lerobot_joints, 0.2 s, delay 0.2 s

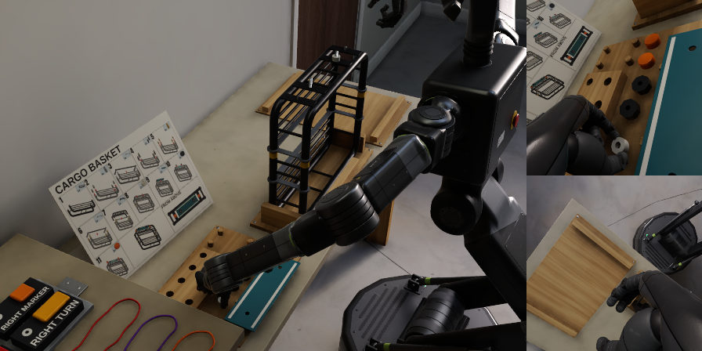R joints 136 72 -101 114 -76 98 37, 430 -346 393, 79 8 -61, -61 -6 -79, 41, tips 15 19 124, 24 75 125, 6 75 125, -10 40 66, -21 39 60. L joints 93 87 -130 70 156 -44 -97, 351 583 17, 0 0 -100, -77 64 0, 7, tips 15 -31 124, 15 -63 125, 7 -44 71, -10 -40 63, -21 -40 56. Torso joints 242. Base. Camera -310 1408 1180, 44 -67 -60, -83 -55 0
{"right_j1.pos": 135.6, "right_j2.pos": 72.0, "right_j3.pos": -101.0, "right_j4.pos": 114.5, "right_j5.pos": -76.2, "right_j6.pos": 97.9, "right_j7.pos": 37.4, "right_grip.pos": 43, "right_thumb_x.pos": 15.1, "right_thumb_y.pos": 18.5, "right_thumb_z.pos": 124.2, "right_index_x.pos": 23.8, "right_index_y.pos": 74.7, "right_index_z.pos": 125.2, "right_middle_x.pos": 5.8, "right_middle_y.pos": 75.2, "right_middle_z.pos": 125.1, "right_ring_x.pos": -9.6, "right_ring_y.pos": 40.5, "right_ring_z.pos": 65.8, "right_little_x.pos": -21.4, "right_little_y.pos": 38.7, "right_little_z.pos": 59.7, "left_j1.pos": 93.3, "left_j2.pos": 87.3, "left_j3.pos": -129.6, "left_j4.pos": 70.3, "left_j5.pos": 155.9, "left_j6.pos": -44.1, "left_j7.pos": -96.7, "left_grip.pos": 7, "left_thumb_x.pos": 15.0, "left_thumb_y.pos": -31.2, "left_thumb_z.pos": 124.2, "left_index_x.pos": 15.2, "left_index_y.pos": -63.0, "left_index_z.pos": 125.2, "left_middle_x.pos": 6.5, "left_middle_y.pos": -43.5, "left_middle_z.pos": 70.5, "left_ring_x.pos": -10.0, "left_ring_y.pos": -40.1, "left_ring_z.pos": 62.6, "left_little_x.pos": -20.9, "left_little_y.pos": -40.0, "left_little_z.pos": 56.4, "t1.pos": 242.0, "forward.pos": 0.0, "left.pos": 0.0, "turn_left.pos": 0.0}

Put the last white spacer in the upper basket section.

{"right_j1.pos": 135.2, "right_j2.pos": 72.2, "right_j3.pos": -101.3, "right_j4.pos": 114.7, "right_j5.pos": -76.5, "right_j6.pos": 97.5, "right_j7.pos": 37.4, "right_grip.pos": 44, "right_thumb_x.pos": 14.8, "right_thumb_y.pos": 17.9, "right_thumb_z.pos": 124.6, "right_index_x.pos": 23.8, "right_index_y.pos": 75.1, "right_index_z.pos": 126.0, "right_middle_x.pos": 5.7, "right_middle_y.pos": 75.8, "right_middle_z.pos": 125.0, "right_ring_x.pos": -9.7, "right_ring_y.pos": 40.6, "right_ring_z.pos": 65.5, "right_little_x.pos": -21.2, "right_little_y.pos": 38.6, "right_little_z.pos": 59.7, "left_j1.pos": 99.6, "left_j2.pos": 94.6, "left_j3.pos": -120.7, "left_j4.pos": 77.1, "left_j5.pos": 136.7, "left_j6.pos": -51.0, "left_j7.pos": -80.7, "left_grip.pos": 0, "left_thumb_x.pos": 16.1, "left_thumb_y.pos": -37.2, "left_thumb_z.pos": 123.4, "left_index_x.pos": 16.3, "left_index_y.pos": -57.0, "left_index_z.pos": 124.5, "left_middle_x.pos": 6.6, "left_middle_y.pos": -43.6, "left_middle_z.pos": 66.5, "left_ring_x.pos": -10.0, "left_ring_y.pos": -41.0, "left_ring_z.pos": 59.9, "left_little_x.pos": -21.0, "left_little_y.pos": -40.0, "left_little_z.pos": 54.4, "t1.pos": 245.0, "forward.pos": 0.0, "left.pos": 0.0, "turn_left.pos": 0.0}
